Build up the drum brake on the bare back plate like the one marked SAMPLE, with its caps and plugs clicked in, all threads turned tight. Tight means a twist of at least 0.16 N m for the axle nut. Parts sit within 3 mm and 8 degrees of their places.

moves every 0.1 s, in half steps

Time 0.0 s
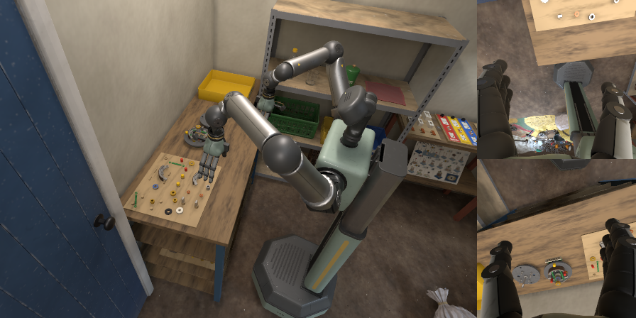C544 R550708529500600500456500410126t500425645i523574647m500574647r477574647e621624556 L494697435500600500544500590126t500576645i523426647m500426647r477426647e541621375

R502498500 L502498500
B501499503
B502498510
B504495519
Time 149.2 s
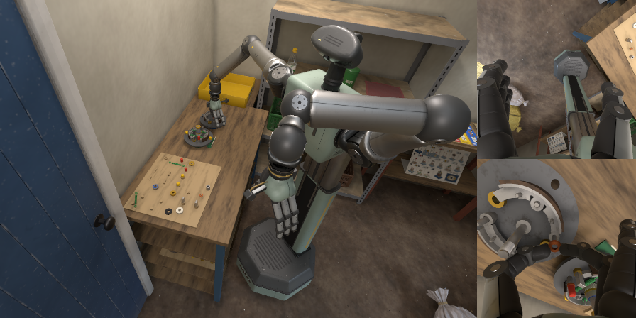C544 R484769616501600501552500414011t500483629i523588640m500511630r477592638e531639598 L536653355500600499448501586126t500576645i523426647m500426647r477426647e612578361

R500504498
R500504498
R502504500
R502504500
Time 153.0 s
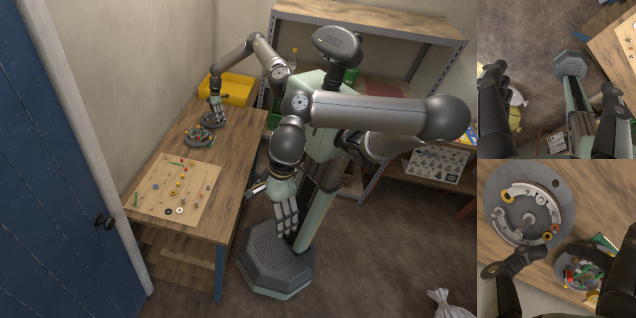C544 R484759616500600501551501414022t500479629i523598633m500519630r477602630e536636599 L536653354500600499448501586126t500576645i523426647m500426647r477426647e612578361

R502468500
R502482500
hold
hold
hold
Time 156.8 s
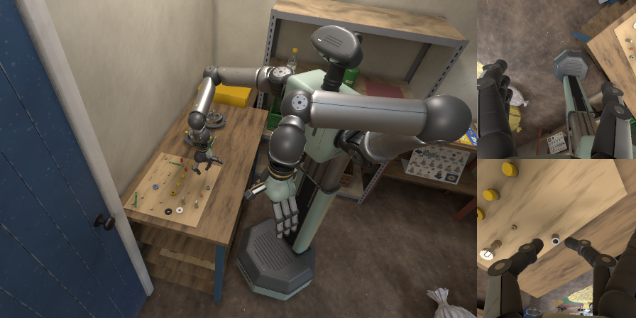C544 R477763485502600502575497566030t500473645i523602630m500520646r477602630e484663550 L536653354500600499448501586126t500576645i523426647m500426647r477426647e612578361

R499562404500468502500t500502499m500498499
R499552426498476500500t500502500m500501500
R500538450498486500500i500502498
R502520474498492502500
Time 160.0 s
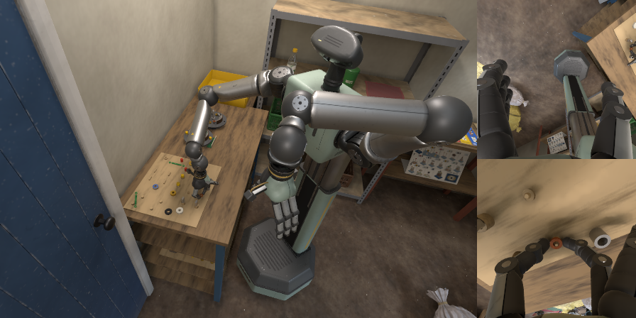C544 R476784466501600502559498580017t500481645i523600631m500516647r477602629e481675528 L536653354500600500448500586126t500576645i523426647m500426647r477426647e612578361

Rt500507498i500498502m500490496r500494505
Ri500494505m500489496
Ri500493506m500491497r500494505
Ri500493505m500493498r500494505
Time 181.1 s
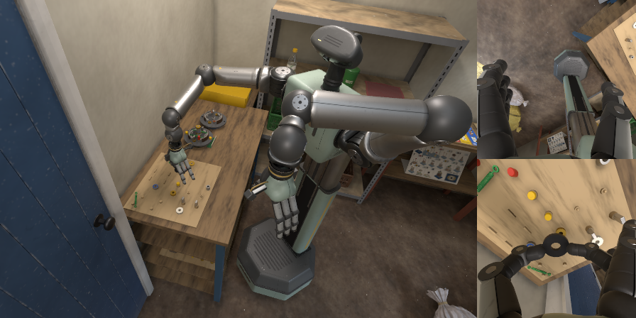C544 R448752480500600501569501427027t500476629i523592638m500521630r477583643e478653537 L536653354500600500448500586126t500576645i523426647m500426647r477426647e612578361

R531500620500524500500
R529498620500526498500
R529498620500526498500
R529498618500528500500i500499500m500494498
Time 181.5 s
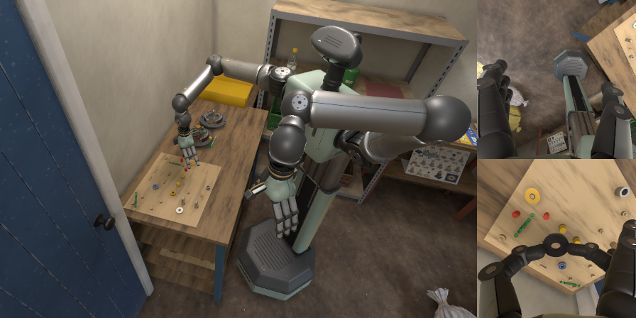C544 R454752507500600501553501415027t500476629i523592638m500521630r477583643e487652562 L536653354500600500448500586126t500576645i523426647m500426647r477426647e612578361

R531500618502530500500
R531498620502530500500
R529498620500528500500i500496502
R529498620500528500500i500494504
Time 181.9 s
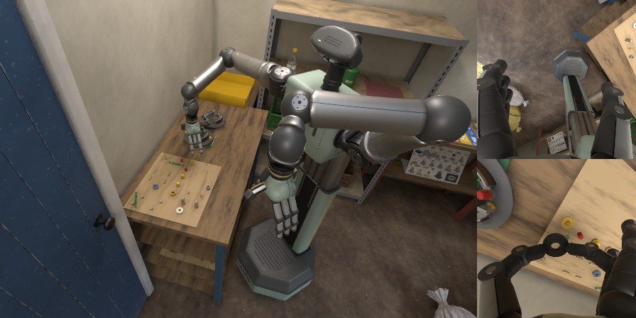C544 R460752534500600502532502405027t500476629i523589639m500521630r477583643e502650580 L536653354500600500448500586126t500576645i523426647m500426647r477426647e612578361

R529498620500528500500
R529498618500528500500i500495503
R531498618502530500500i500498501
R529498618502530500500
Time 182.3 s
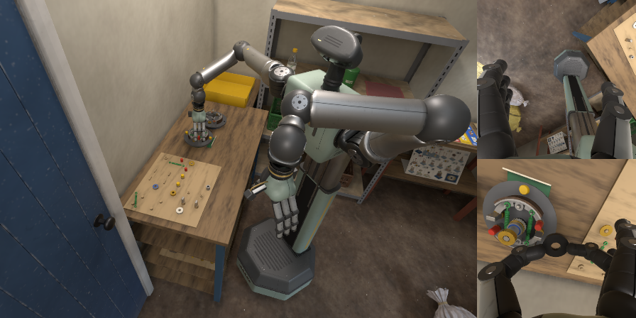C544 R465752561500600502510502401027t500476629i523583643m500521630r477583643e519645593 L536653355500600500448500586126t500576645i523426647m500426647r477426647e612578361

R528498616500528500500
R529498620500528500500
R531498620500524500500
R531498618500522502500e547492517
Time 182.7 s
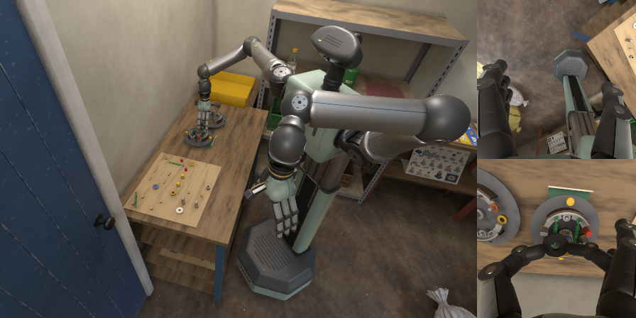C544 R471751588501600502491502400027t500476629i523584643m500521630r477583643e532641598 L536653355500600500448500586126t500576645i523426647m500426647r477426647e612578361

R529498618500522502500e541498513
R529498618500520500500
R530504614502516500500
R526512608502512500500
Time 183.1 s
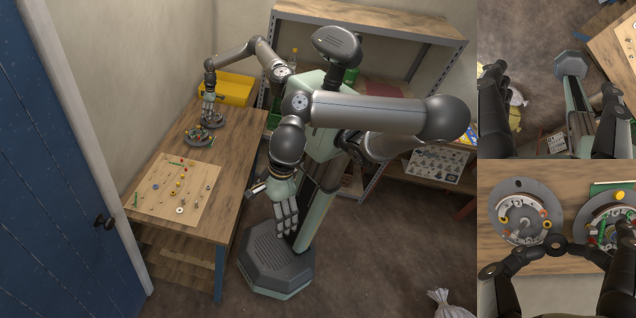C544 R477752611501600502478502402027t500476629i523584643m500521630r477583643e538640601 L536653355500600499448500586126t500576645i523426647m500426647r477426647e612578361

R523520593502510500500
R519526573500508500500
R514524549
R508514527502502502500
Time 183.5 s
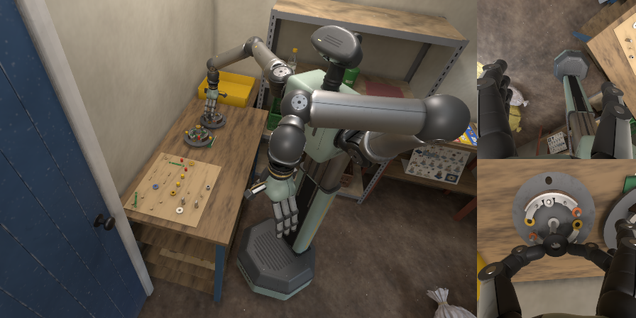C544 R480757629501600502472502404027t500476629i523584643m500521630r477583643e535641600 L536653355500600499448501586126t500576645i523426647m500426647r477426647e612578361

R507506512
R506502504
R504500500500500500500
hold
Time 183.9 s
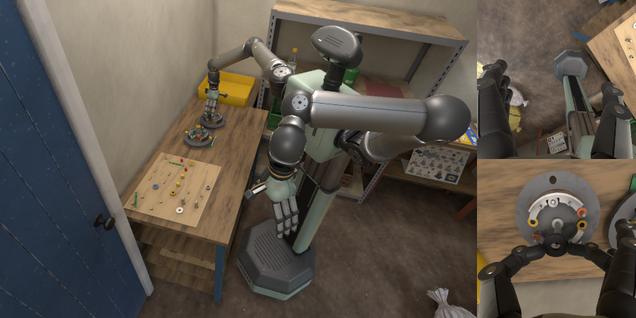C544 R481758630501600503472503404027t500476629i523584643m500521630r477583643e535642600 L536653354500600500448500586126t500576645i523426647m500426647r477426647e612578361

hold
hold
hold
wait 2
R502496496
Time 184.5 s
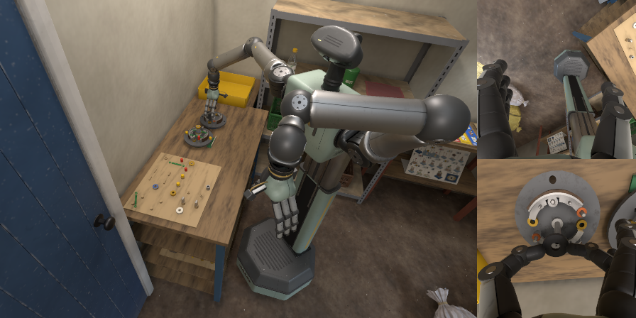C544 R481758630501600503472503404027t500476629i523584643m500521630r477583643e535642599 L536653354500600499448501586126t500576645i523426647m500426647r477426647e612578361

R502498494
R502498496
hold
hold
R504502500
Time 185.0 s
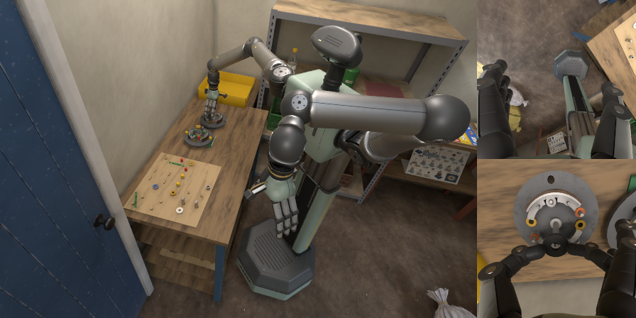C544 R481758629501600503472503404027t500476629i523584643m500521630r477583643e535642599 L536653354500600499448501586126t500576645i523426647m500426647r477426647e612578361

R504504502498500500500
R502504500
R502506500
R502506500
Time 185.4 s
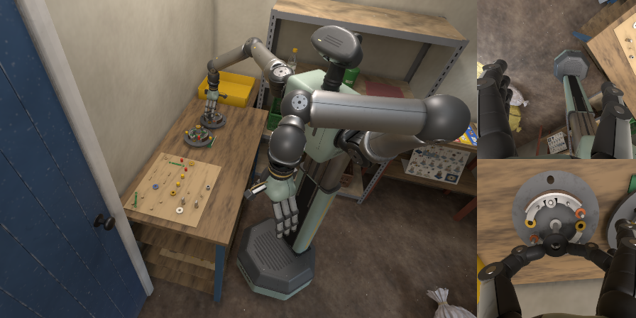C544 R481760630501600502472502404027t500476629i523584643m500521630r477583643e534642599 L536653355500600499448501586126t500576645i523426647m500426647r477426647e612578361

R504504500
R504502500
R502502500
hold
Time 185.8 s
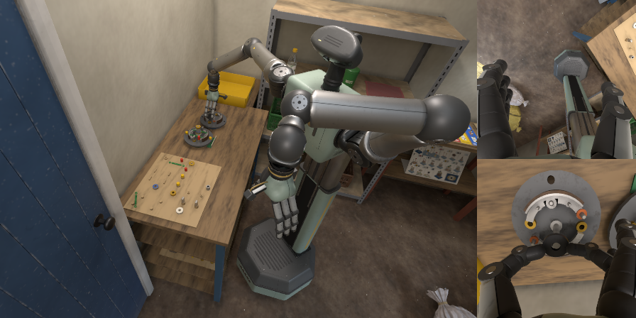C544 R481761630501600502472502404027t500476629i523584643m500521630r477583643e533643599 L536653354500600499448501586126t500576645i523426647m500426647r477426647e612578361

hold
hold
R504502498
R504508498
R502518500
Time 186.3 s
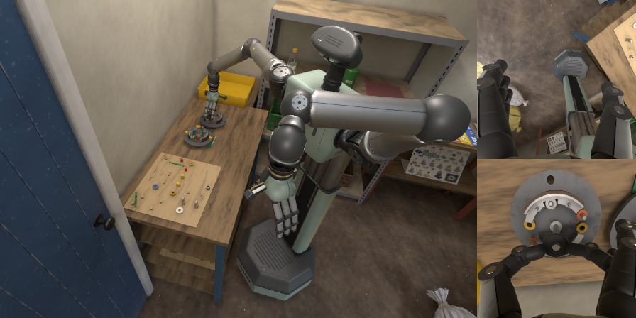C544 R481762630501600502472502404027t500476629i523584643m500521630r477583643e532643599 L536653354500600499448500586126t500576645i523426647m500426647r477426647e612578361

R502528500
R502538500
R502544500500500500500
R502540500
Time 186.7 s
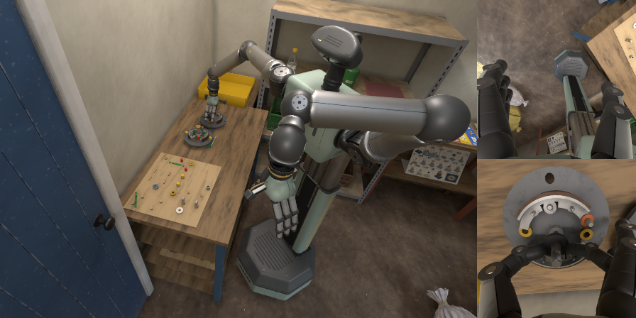C544 R481771630501600502472502404027t500476629i523584643m500521630r477583643e527646597 L536653354500600499448500586126t500576645i523426647m500426647r477426647e612578361

R504532500
R504522500e475504488
R504512500
R504506500
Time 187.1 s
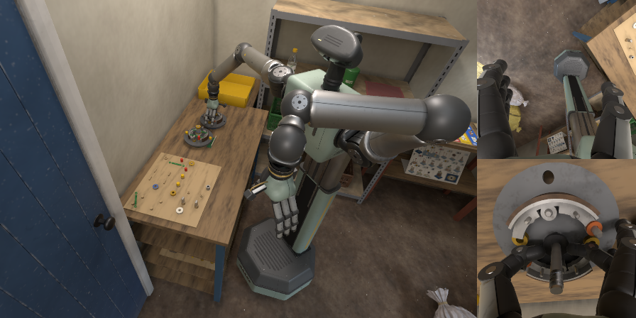C544 R480777630501600502472502404027t500476629i523584643m500521630r477583643e522648594 L536653354500600499448501586126t500576645i523426647m500426647r477426647e612578361

R502502500t500502499i500499500m500496498
Rt500501500m500498500
Rt500499500i500501500m500501500
Ri500501500
Rt500498500m500502500
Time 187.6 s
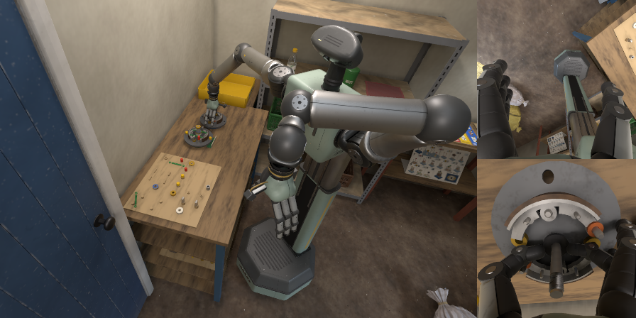C544 R480777630501600502472502404027t500476629i523584642m500521630r477583643e521648594 L536653354500600500448500586126t500576645i523426647m500426647r477426647e612578361

Rt500498500
Rt500496500m500504500
R504498498t500494500i500506496m500507500r500507496
Ri500511493r500512492
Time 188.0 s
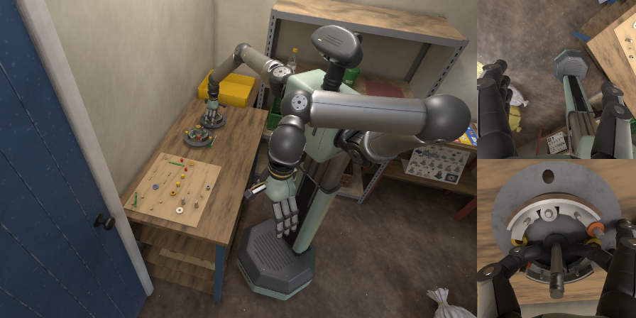C544 R480777630501600502472502404034t500473629i523585642m500525630r477584642e521648594 L536653355500600499448501586126t500576645i523426647m500426647r477426647e612578361

Ri500514490r500513491
Ri500511492r500512492
Ri500508493r500510493
Ri500506495
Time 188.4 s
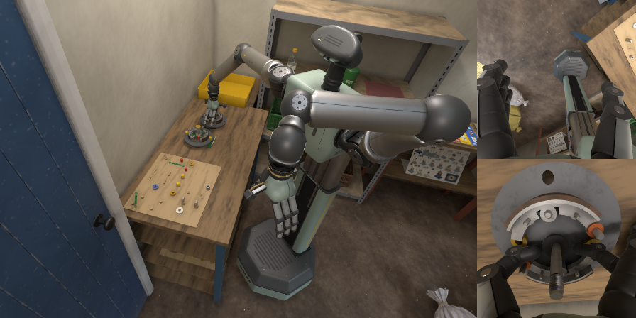C544 R481777630501600502472502404042t500469629i523599633m500529630r477599632e521648594 L536653354500600499448501586126t500576645i523426647m500426647r477426647e612578361

Rr500503497
hold
hold
R502492500
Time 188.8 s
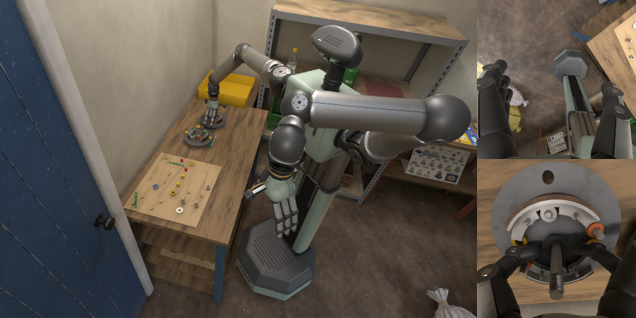C544 R481777630501600502472502404042t500469629i523603629m500529630r477599632e521648594 L536653354500600499448501586126t500576645i523426647m500426647r477426647e612578361

R502482500r500503498
R502466500e515480507
R504450498r500504496e523470510
R504434494r500502498
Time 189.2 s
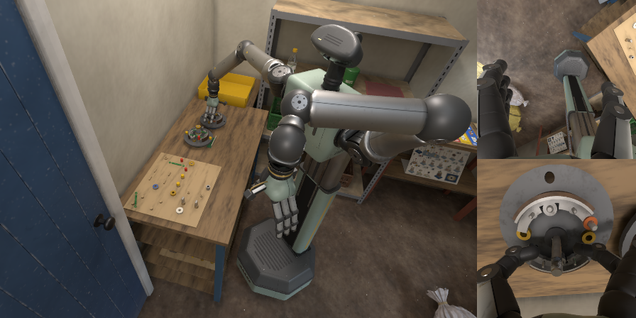C544 R481771630501600502472502404042t500469629i523603629m500529630r477601630e525644596 L536653355500600499448501586126t500576645i523426647m500426647r477426647e612577361

R497426488t500503500m500498500
R490434475t500506500m500495500
R483448459t500510500m500492500
R473468438t500511500m500489500
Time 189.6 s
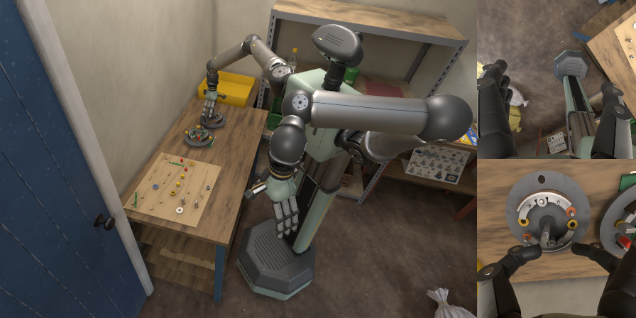C544 R478757624501600502472502404034t500473629i523603629m500525630r477603629e532638599 L536653354500600499448500586126t500576645i523426647m500426647r477426647e612577361

R464484416498500500500t500500499i500499501m500498499r500499501
R457492401t500497500i500500499m500499500r500500501
R452496393t500498500i500500499m500499500
R452498389498498500500t500502500i500501499m500496500
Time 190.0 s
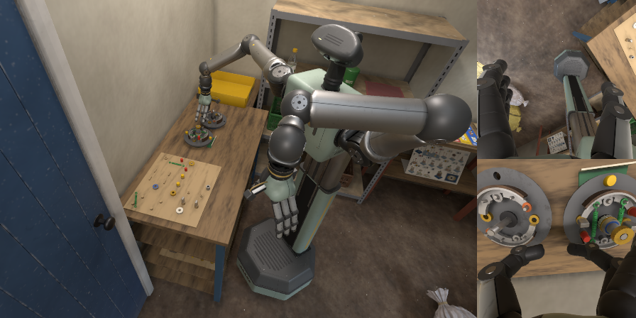C544 R469755603501600501472501404028t500475629i523602630m500521630r477603629e529639597 L536653354500600499448501586126t500576645i523426647m500426647r477426647e612577361

R452498389t500505500
R450498387t500503500m500500501r500501499
R450498389498500500500t500503499i500498502m500498499r500500499
R452500391498498500500t500501500i500499501m500499501r500501499
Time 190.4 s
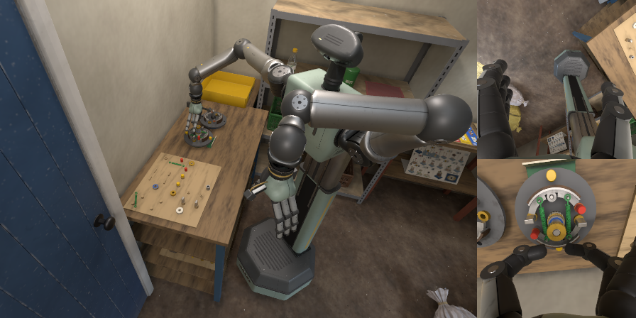C544 R457756579500600500473500404022t500478629i523603629m500518630r477601631e518643592 L536653354500600499448501586126t500576645i523426647m500426647r477426647e612577361

R452504391498498502500m500499500
R452512389t500501499i500499501m500497499r500502498
R452524389498500500500t500501500i500501500m500499500r500503497
R452540389498498500500m500499500
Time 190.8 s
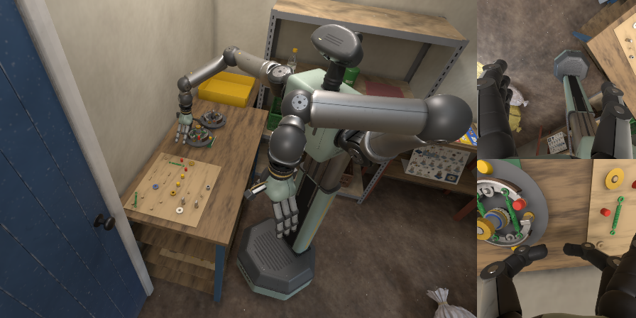C544 R446759554500600498473498404019t500479629i523602629m500516630r477599632e505651582 L536653354500600499448501586126t500576645i523426647m500426647r477426647e612577361

R452556389t500503499i500497502m500496499r500501499
R454562397498500502500t500502500i500499500m500501500r500504496e434546417
R457564405i500502498r500504496
R467552426i500502498r500504496
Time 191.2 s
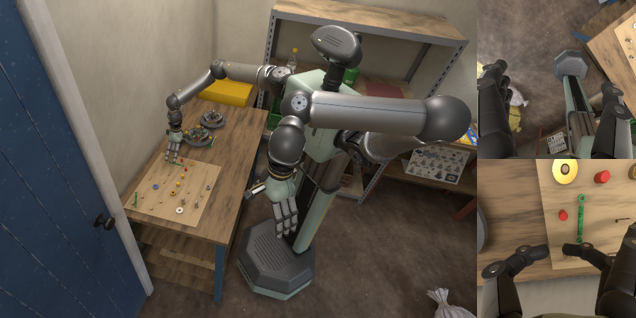C544 R435773531500600497474497403017t500481628i523598633m500516630r477599633e491661564 L535653354500600500448501586126t500576645i523426647m500426647r477426647e612578361

R480544441
R487528463i500503497
R495514482i500503498
R500502494i500505495
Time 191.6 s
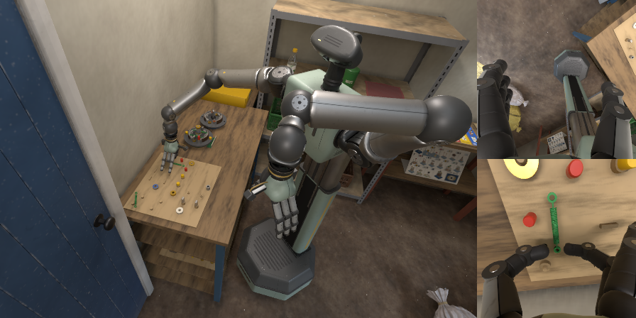C544 R432781522500600497474497403018t500481629i523598633m500517630r477598633e486666554 L536653354500600499448500586126t500576645i523426647m500426647r477426647e612577361

R502498498i500504496r500504496
R502498498i500503497
hold
hold
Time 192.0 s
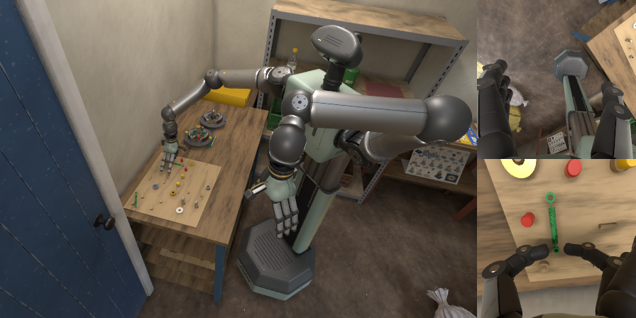C544 R432781522499600497474497403018t500481629i523602629m500517630r477598633e486667554 L536653354500600499448500586126t500576645i523426647m500426647r477426647e612577361

Rr500504496
hold
R504504502r500506494
R504510502
R504518500
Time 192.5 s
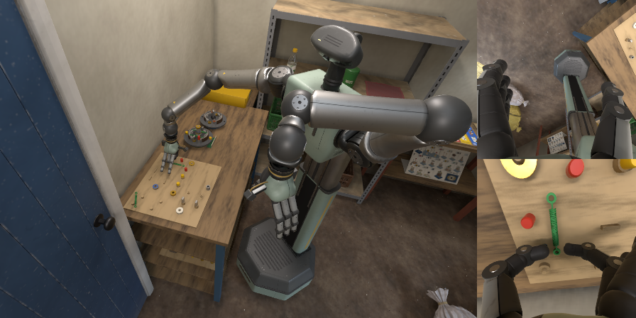C544 R432782522499600497474497403018t500481629i523602629m500517630r477599633e486667554 L536653354500600499448501586126t500576645i523426647m500426647r477426647e612577361

R502522498r500504496
R504520500
R502514502
R502510500
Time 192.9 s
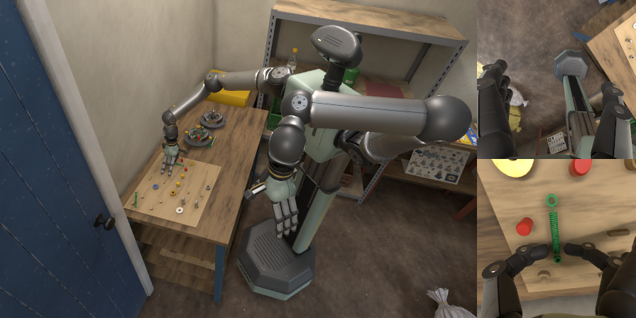C544 R432787522499600497474497403018t500481629i523602629m500517630r477599633e486670552 L536653354500600500448500586126t500576645i523426647m500426647r477426647e612577361

R502506498
R504502500r500504496
hold
hold
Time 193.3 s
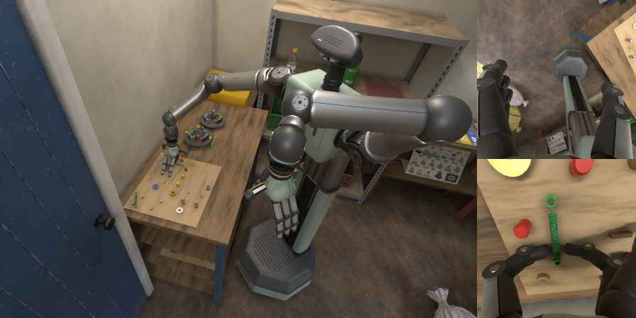C544 R432788522499600497474497403017t500482628i523602629m500517630r477598633e486671551 L536653354500600500448500586126t500576645i523426647m500426647r477426647e612577361

R502500500t500501501m500499501
Rt500504501m500496501
Rm500495500
Rt500504501m500495500
Rt500503501m500495500
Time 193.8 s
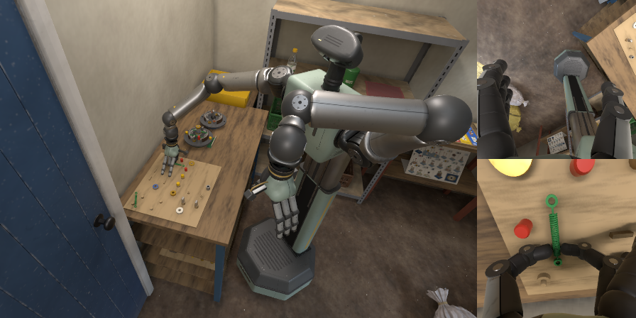C544 R432788522499600497474497403009t500486628i523602629m500512631r477598633e486671551 L536653354500600499448500586126t500576645i523426647m500426647r477426647e612577361

Rt500503501m500495500
Rt500503501m500495500
Rt500499500m500499499
Rt500500499i500499501m500497498r500503497
Rt500501498i500495504m500495496r500500499
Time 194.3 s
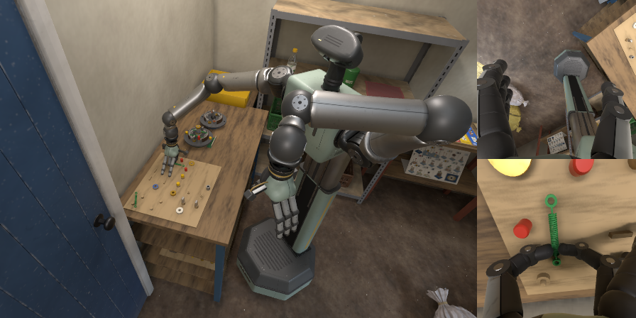C544 R432788522499600497474497403005t500486628i523602629m500509631r477598634e486671551 L536653354500600500448500586126t500576645i523426647m500426647r477426647e612578361

Ri500494505m500495497r500497502
Rt500503499i500494505r500497502
Ri500494505r500498502
Ri500494505r500498501
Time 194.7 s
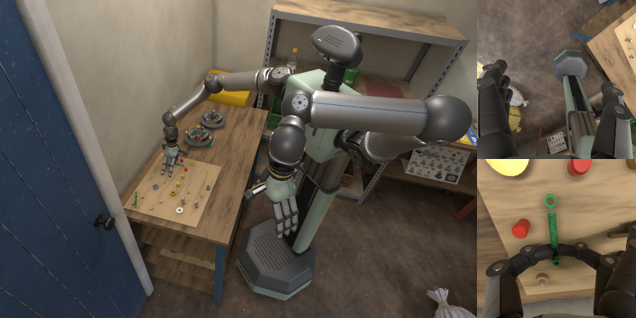C544 R432788522499600497474496403004t500487628i523596635m500508630r477593637e486671551 L536653354500600500448500586126t500576645i523426647m500426647r477426647e612577361

Ri500493505m500496499r500498501
Ri500493504
R504498502i500495503r500494504
R504496502t500503499i500494504r500493504
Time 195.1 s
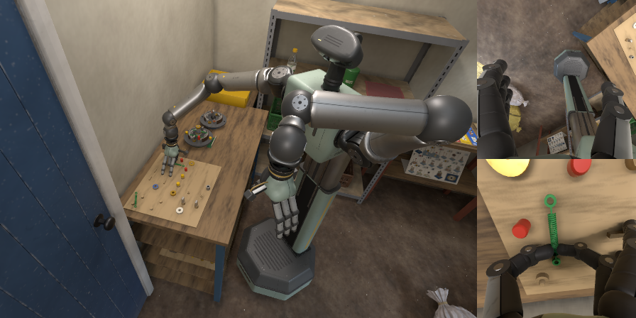C544 R432788522499600496474496403003t500487628i523591638m500508630r477592637e486671551 L536653354500600500448500586126t500576645i523426647m500426647r477426647e612577361

R504494502i500493504m500496498
R502492502
R502488502t500503499r500494503
R504482500i500495502r500495503
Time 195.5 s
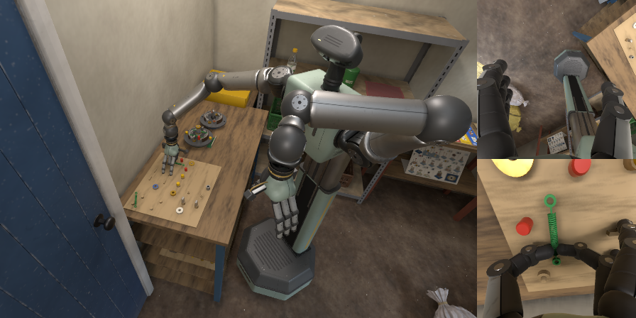C544 R432786522499600497474497403003t500487628i523585642m500508630r477585641e486670552 L536653354500600500448500586126t500576645i523426647m500426647r477426647e612577361

R502464500
R502442502
R507424510
R514414521
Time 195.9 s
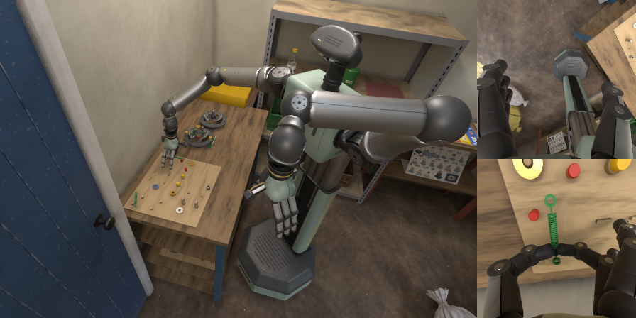C544 R432773524499600497474497403003t500488629i523582643m500508630r477583643e487664558 L536653354500600500448500586126t500576645i523426647m500426647r477426647e612577361

R523412544
R533418566
R541430589
R548448603498498500500
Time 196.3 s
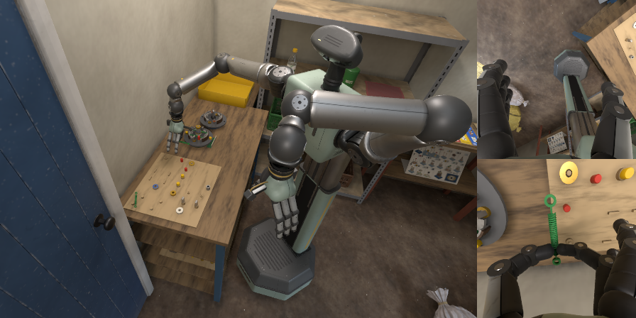C544 R439756540499600497474497403003t500488629i523582643m500508630r477583643e496654573 L536653355500600500448500586126t500576645i523426647m500426647r477426647e612577361

R552466611
R554484614
R552494615
R552496615498500498500
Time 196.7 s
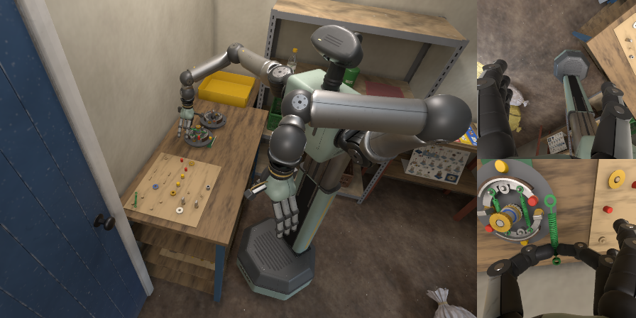C544 R450753566499600496475496403003t500488629i523582643m500508630r477583643e511647588 L536653355500600500448500586126t500576645i523426647m500426647r477426647e612578361

R553498617e559480538 Le496500502
R552498615498500500500
R552498615
R555498616
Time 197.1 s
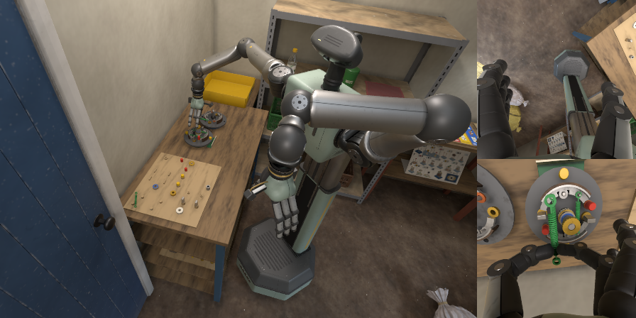C544 R461753592500600494475495403003t500488629i523582643m500508630r477583643e524642595 L536653355500600499448501586126t500576645i523426647m500426647r477426647e612577361

R552498613500500500500
R552498611
R547500601
R540506587
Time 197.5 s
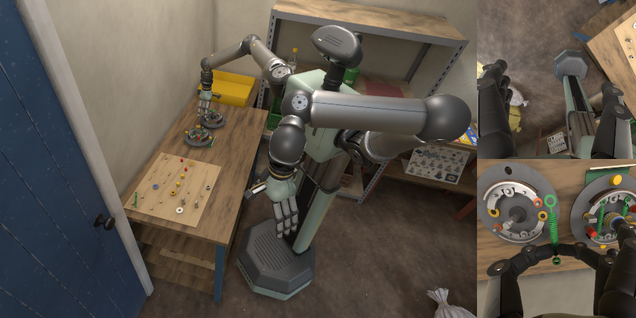C544 R472753615500600494475494403003t500488629i523582643m500508630r477583643e531638598 L536653355500600500448500586126t500576645i523426647m500426647r477426647e612578361

R529518564
R521530543500500500500
R512546521
R507556508
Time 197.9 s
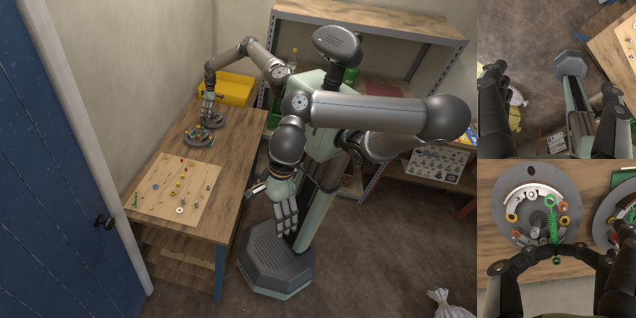C544 R475761624500600494475494403003t500488629i523582643m500508630r477583643e528641597 L536653355500600499448500586126t500576645i523426647m500426647r477426647e612578361

R504554500500500502500
R502546500
R502530500
R504514500500500500500
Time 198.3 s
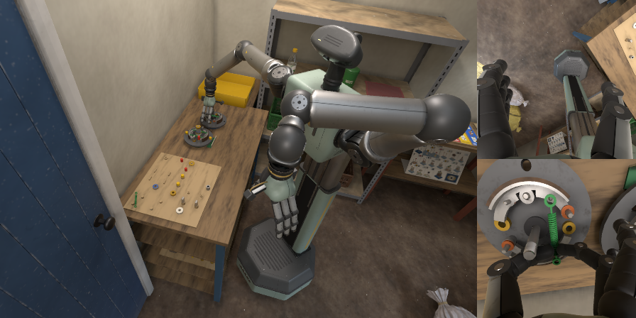C544 R475770624499600494476494403003t500488629i523582643m500508630r477583643e523645595 L536653355500600499448500586126t500576645i523426647m500426647r477426647e612578361

R504504498
hold
hold
R502498500
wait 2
R502500498
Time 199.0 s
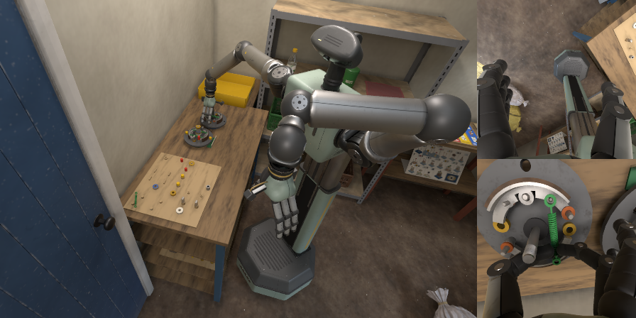C544 R475771624500600494475494403003t500488629i523582643m500508630r477583643e522646594 L536653355500600499448501586126t500576645i523426647m500426647r477426647e612578361

R502504498502500502500
R502506498
R504504500
R504504500
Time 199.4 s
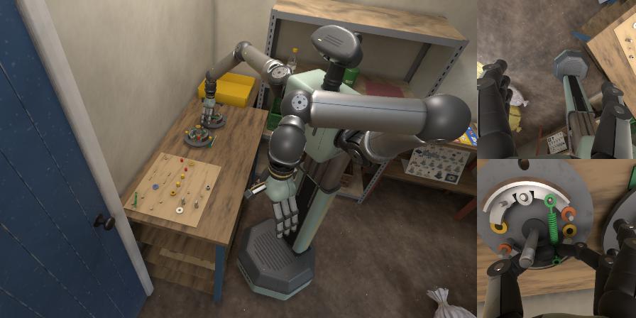C544 R475772624499600495476495403003t500488629i523582643m500508630r477583643e522646594 L536653354500600499448501586126t500576645i523426647m500426647r477426647e612578361

R502506500
R502504500
R502502500
hold
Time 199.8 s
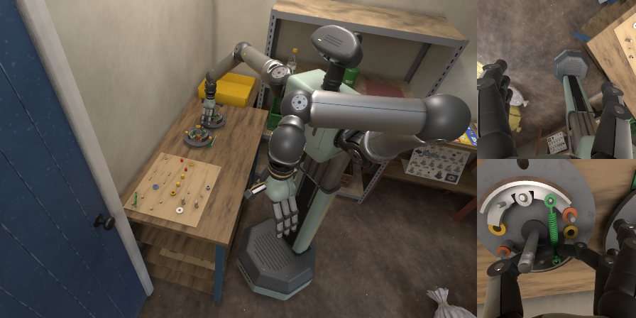C544 R475774624499600495476495403003t500488629i523582643m500508630r477583643e521647594 L536653355500600499448501586126t500576645i523426647m500426647r477426647e612578361

hold
hold
R504500498502500500500
R504504498t500504498m500496499
R502506500
